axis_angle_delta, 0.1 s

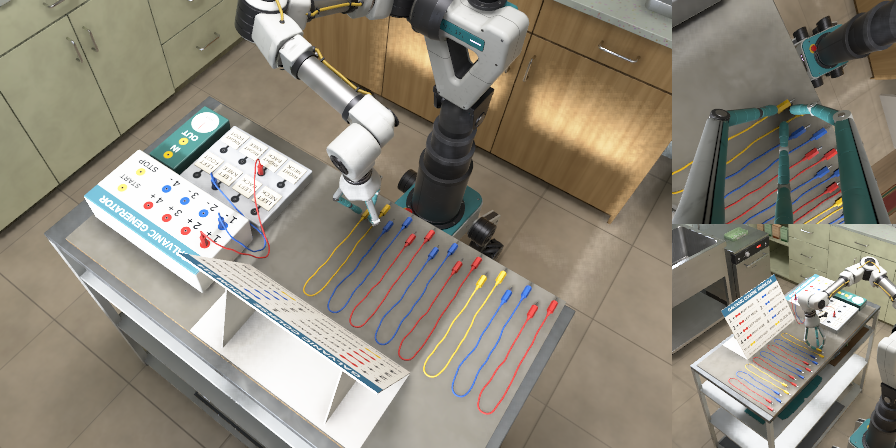R 455 48 44, -26 -3 -97, -57 81 13, 22, tips 0 -18 199, 15 8 200, -15 9 199. Base. Camera 1078 501 1157, -41 -36 -84, -67 74 1

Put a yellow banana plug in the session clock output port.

position: -0.2 -0.4 -0.7; rotation: 0.11 0.11 -0.99 0.5; gripper: 2.2; thumb: 0.0 -0.1 0.1; index: 0.0 0.0 0.0; middle: 0.0 0.0 0.0
base: 0.0 0.0 0.0
